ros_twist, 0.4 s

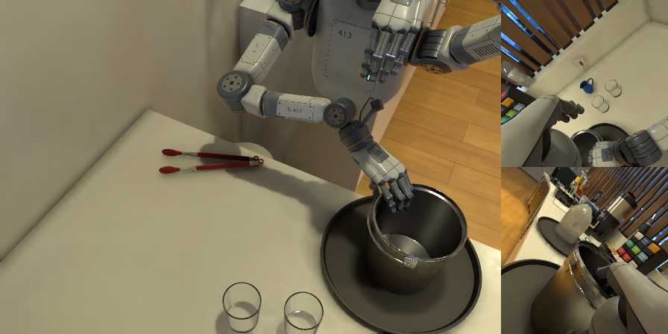R 365 206 150, 15 32 -94, 30 89 35, 57, tips 15 11 125, 21 83 125, 4 83 125, -12 83 122, -28 86 110. L 320 97 470, 0 0 -100, -100 0 0, 96, tips 15 12 123, 21 -106 124, 4 -106 125, -13 -107 122, -28 -104 102. Camera 1076 233 1032, -56 -30 -77, -47 88 0

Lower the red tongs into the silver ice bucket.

right_twist: {linear: {x: 0.002, y: 0.001, z: 0.002}, angular: {x: 0.00, y: 0.00, z: 0.00}}
right_gripper: {position: 0.057}
right_thumb: {thumb_x: 0.000, thumb_y: 0.000, thumb_z: 0.000}
right_index: {index_x: 0.000, index_y: 0.000, index_z: 0.000}
right_middle: {middle_x: 0.000, middle_y: 0.000, middle_z: 0.000}
right_ring: {ring_x: 0.000, ring_y: 0.000, ring_z: 0.000}
right_little: {little_x: 0.000, little_y: 0.000, little_z: 0.000}
left_twist: {linear: {x: 0.000, y: 0.000, z: 0.005}, angular: {x: 0.00, y: 0.00, z: 0.00}}
left_gripper: {position: 0.096}
left_thumb: {thumb_x: 0.000, thumb_y: 0.000, thumb_z: 0.000}
left_index: {index_x: 0.000, index_y: 0.000, index_z: 0.000}
left_middle: {middle_x: 0.000, middle_y: 0.000, middle_z: 0.000}
left_ring: {ring_x: 0.000, ring_y: 0.000, ring_z: 0.000}
left_little: {little_x: 0.000, little_y: 0.000, little_z: 0.000}
